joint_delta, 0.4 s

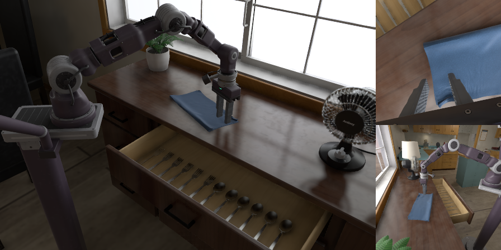R joints -21 67 12 66 -15 49 7, 602 190 191, 0 0 -100, -46 89 0, 40. Camera 387 -815 856, 6 82 -57, 100 -7 0

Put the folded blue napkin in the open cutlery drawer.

R498529496493497475501500
